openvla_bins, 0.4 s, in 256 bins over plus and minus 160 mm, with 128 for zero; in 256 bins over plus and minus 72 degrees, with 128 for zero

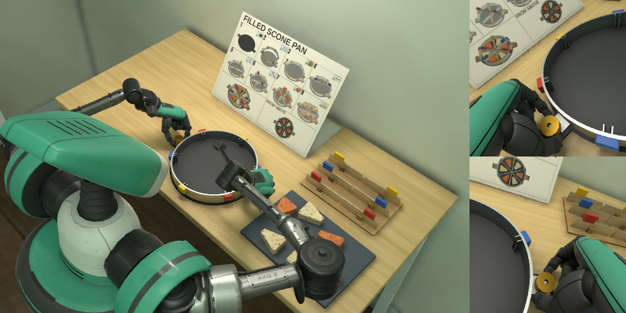R 53 98 1410, -12 50 86, 90 -32 31, 16, tips 15 25 124, 15 68 126, 7 44 66, -9 40 58, -22 40 53. L -174 -55 1543, 9 81 57, -89 33 -33, 16, tips 16 -25 124, 15 -68 126, 6 -43 64, -9 -41 57, -22 -41 52. Base. Camera 2002, 1 -67 -75

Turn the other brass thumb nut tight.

128 128 128 129 79 74 49 128 127 128 128 130 128 128 128 128 128 128 128 128 128 128 127 128 128 129 80 74 48 128 130 128 128 127 128 128 128 128 128 128 128 128 128 128 128 128 128
